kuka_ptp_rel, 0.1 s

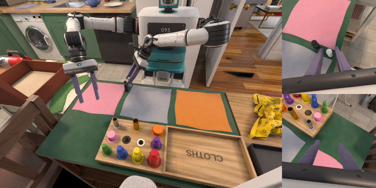R joints 116 65 -111 102 -84 57 10, 572 -293 133, 51 26 -82, 45 -89 0, 60. L joints 105 -3 -101 114 67 -56 66, 312 -189 53, 25 -48 -84, -88 -47 0, 36. Torso joints 205. Base. Camera 913 46 553, -69 -19 -70, -22 97 -5

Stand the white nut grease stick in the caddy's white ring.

L: GRIP(27.3)
